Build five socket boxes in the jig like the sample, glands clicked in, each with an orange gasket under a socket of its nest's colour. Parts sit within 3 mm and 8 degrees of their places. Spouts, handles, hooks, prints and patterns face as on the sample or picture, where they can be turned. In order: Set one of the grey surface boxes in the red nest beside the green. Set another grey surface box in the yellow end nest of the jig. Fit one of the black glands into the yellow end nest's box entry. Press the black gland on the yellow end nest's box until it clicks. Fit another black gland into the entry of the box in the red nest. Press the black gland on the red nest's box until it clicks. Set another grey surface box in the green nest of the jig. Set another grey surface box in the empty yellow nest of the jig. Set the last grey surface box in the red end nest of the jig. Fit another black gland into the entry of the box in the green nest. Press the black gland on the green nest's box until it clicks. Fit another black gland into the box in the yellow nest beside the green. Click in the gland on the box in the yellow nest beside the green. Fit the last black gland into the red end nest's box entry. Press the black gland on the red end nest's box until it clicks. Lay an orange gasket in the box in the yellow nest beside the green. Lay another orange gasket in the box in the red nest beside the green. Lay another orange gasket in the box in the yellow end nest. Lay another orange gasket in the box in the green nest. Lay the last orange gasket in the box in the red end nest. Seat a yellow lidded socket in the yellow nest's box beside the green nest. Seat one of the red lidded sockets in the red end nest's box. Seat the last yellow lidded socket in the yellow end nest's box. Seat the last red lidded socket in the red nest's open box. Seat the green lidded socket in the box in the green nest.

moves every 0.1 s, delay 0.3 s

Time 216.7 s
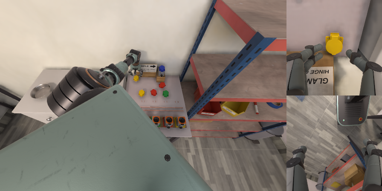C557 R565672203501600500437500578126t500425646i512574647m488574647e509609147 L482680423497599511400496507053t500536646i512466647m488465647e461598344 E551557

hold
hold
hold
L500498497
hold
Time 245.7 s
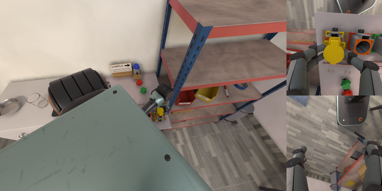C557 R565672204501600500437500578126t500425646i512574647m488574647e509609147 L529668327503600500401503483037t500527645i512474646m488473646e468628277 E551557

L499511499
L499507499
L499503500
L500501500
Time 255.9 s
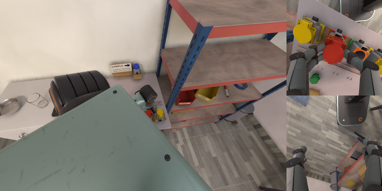C557 R565672204501600500437500578126t500425646i512574647m488574647e509609147 L507666324503600502414504449036t500527645i512474646m488474646e440624280 E551557

L500499499502503501500
L499499499503506502500
L499500499503506502500
L500500499503506501500
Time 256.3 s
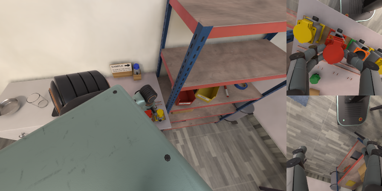C557 R565672203501600500437500578126t500425646i512574647m488574647e509609147 L507666324503600503413504451036t500527645i512474646m488474646e441625279 E551557

L500500500503504501500
L500500500502502501500
hold
hold
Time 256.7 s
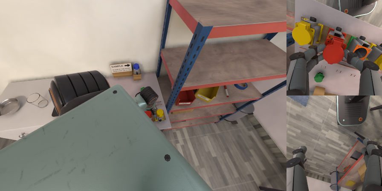C557 R565672204501600500437500578126t500425646i512574647m488574647e509609147 L507666324501600507409504458036t500527645i512474646m488474646e443625274 E551557

hold
L500504500
L500510500
L500512500500501500500
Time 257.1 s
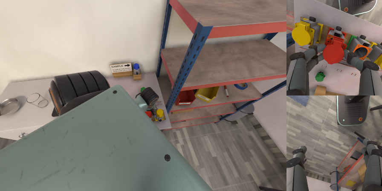C557 R565672204501600500437500578126t500425646i512574647m488574647e509609147 L507666324500600508409504459036t500527645i512474646m488474646e444625273 E551557

L500512500
L499512499
L499510499
L499507499
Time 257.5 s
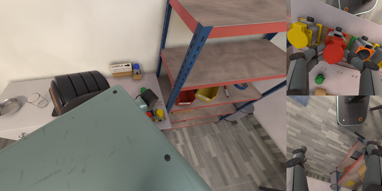C557 R565672204501600500437500578126t500425646i512574647m488574647e509609147 L507671324500600508409503460036t500527645i512474646m488474646e444625272 E551557

L499503499
hold
hold
Lt500496499i500506498m500502500
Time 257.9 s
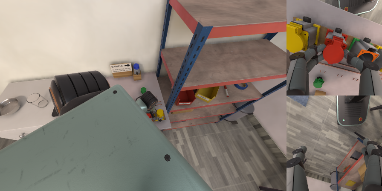C557 R565672204501600500437500578126t500425646i512574647m488574647e509609147 L507675323500600508409504460036t500527645i512474646m488474646e443625271 E551557

Lt500501500i500501500m500501500
Lt500502500i500498500m500499500
Lt500503500i500497500m500497500
Lt500503500i500495500m500495500
Lt500506500i500494500m500493500
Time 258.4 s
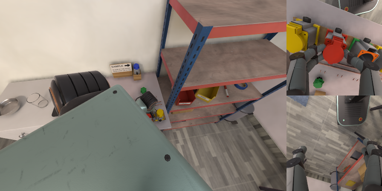C557 R565672204501600500437500578126t500425646i512574647m488574647e509609147 L507675323501600508409504460037t500528645i512473646m488473646e443625271 E551557

L500500500i500495500m500492500
Lm500493500
Lt500502501m500498501
hold
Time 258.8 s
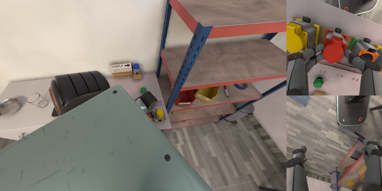C557 R565672204501600500437500578126t500425646i512574647m488574647e509609147 L507675323500600508409504460047t500533645i512468646m488468646e443625271 E551557

L500496500
L500490500m500501500
L500486501
L499486502
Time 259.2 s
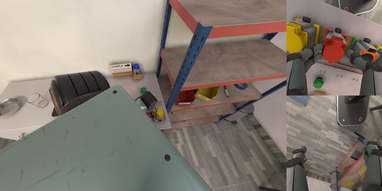C557 R565672204501600500437500578126t500425646i512574647m488574647e509609147 L507675323500600508409504460053t500535646i512466646m488464647e443625271 E551557

L499490510499502500500
L497495523499505500500
L496501537499507501500
L495505549498509501500
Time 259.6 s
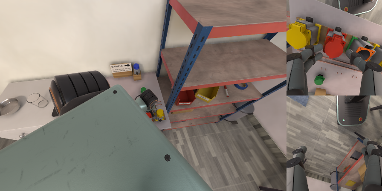C557 R565672204501600500437500578126t500425646i512574647m488574647e509609147 L506669324501600508408504460053t500536646i512466646m488465647e442625276 E551557

L494507555498511500500
L493507558498511500500
L494508556498511501500
L494508555498511501500
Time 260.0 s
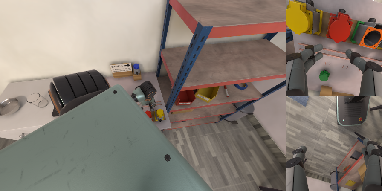C557 R565672204501600500437500578126t500425646i512574647m488574647e509609147 L505670341500600505404502471053t500536646i512466646m488465647e436620302 E551557

L494509554499511500500
L495509551499511500500
L495509546499509500500
L496509534500507500500
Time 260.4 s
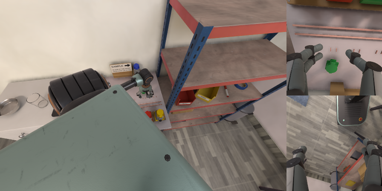C557 R565672203501600500437500578126t500425646i512574647m488574647e509609147 L502674366500600502401500487053t500536646i512466646m488465647e439613320 E551557

L497507522500505500500
L498505513500503500500
L499503506
L499502501
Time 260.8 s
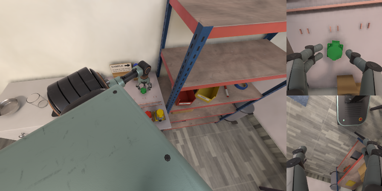C557 R565672203501600500437500578126t500425646i512574647m488574647e509609147 L500679384500600500400500500053t500536646i512466646m488465647e446612327 E551557

L500501500
hold
hold
hold
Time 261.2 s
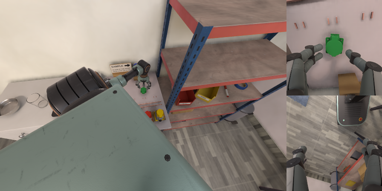C557 R565672203501600500437500578126t500425646i512574647m488574647e509609147 L499681387500600500400500502053t500536646i512466646m488465647e448612328 E551557

hold
hold
L499498498
hold
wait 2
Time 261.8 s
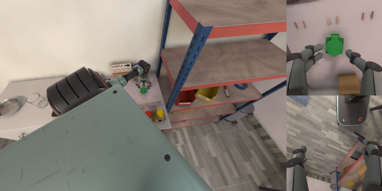C557 R565672203501600500437500578126t500425646i512574647m488574647e509609147 L499681387500600500400500502053t500536646i512466646m488465647e448612327 E551557

L500506499t500502500i500498501m500499500
L500512499
L500513499i500498500
L499512499500501500500m500499500
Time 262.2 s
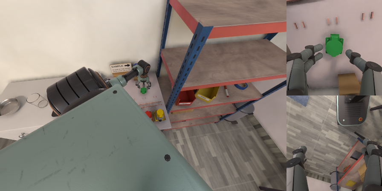C557 R565672203501600500437500578126t500425646i512574647m488574647e509609147 L499682387500600500400500502053t500536646i512466646m488465647e448612327 E551557

L499508498
L500504499
hold
hold
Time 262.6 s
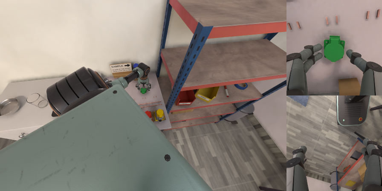C557 R565672203501600500437500578126t500425646i512574647m488574647e509609147 L499687387500600499400500502056t500537646i512464647m488464647e451613326 E551557

hold
Lt500491500i500508500m500508500
Lt500488500i500512500m500512500
Lt500488500i500512500m500512500
Lt500496499i500502500m500503500
Lt500493498i500504499m500504499
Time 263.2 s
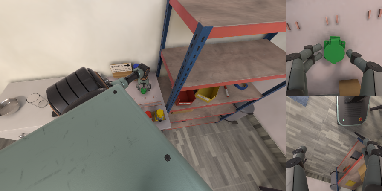C557 R565672203501600500437500578126t500425646i512574647m488574647e509609147 L499688387500600500400500502049t500533646i512467647m488467647e451613326 E551557

Lt500489496i500507498m500507498
L499496499i500508498m500508498
L499491499t500489497i500510498m500510498
L499487496
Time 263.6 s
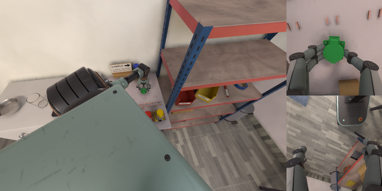C557 R565672203501600500437500578126t500425646i512574647m488574647e509609147 L499687387500600500400500502038t500528646i512472647m488472647e451613326 E551557

L498487490500499500500
L496486480500498500500
L492485467500497500500
L490484455500497499500
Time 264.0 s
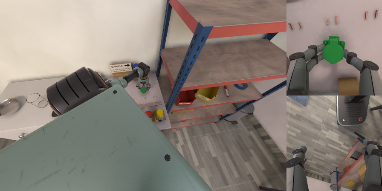C557 R565672203501600500437500578126t500425646i512574647m488574647e509609147 L499684386500600500400500502036t500526645i512472647m488473647e447612326 E551557

L488483448500496499500
L487482445500496499500
L487483444499496499500
L488484446499496499500
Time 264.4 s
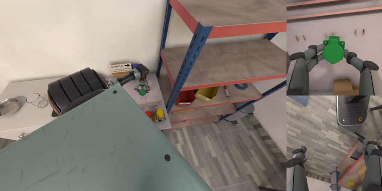C557 R565672203501600500437500578126t500425646i512574647m488574647e509609147 L496678371501600500400501498036t500526645i512472647m488473647e431609320 E551557

L489485446500496499500
L489486446499496499500
L489487447499496499500
L490489455500496499500
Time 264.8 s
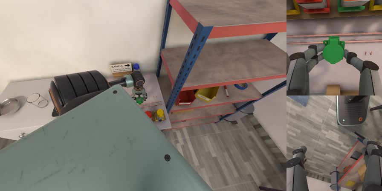C557 R565672203501600500437500578126t500425646i512574647m488574647e509609147 L490671347502600501400502492036t500526645i512472647m488473647e415600316 E551557

L492493465500497499500
L495497476
L497499485499499500500
L499501492
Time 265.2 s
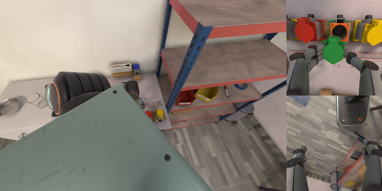C557 R565672204501600500437500578126t500425646i512574647m488574647e509609147 L486666326503600501401504486036t500526645i512472647m488473647e406594310 E551557

L500502496
L500501498
hold
hold
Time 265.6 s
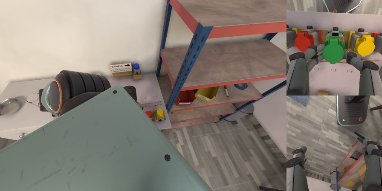C557 R565672204501600500437500578126t500425646i512574647m488574647e509609147 L484666320504600500401504485036t500526645i512472647m488473647e405596305 E551557

hold
hold
L501500500
L501500501
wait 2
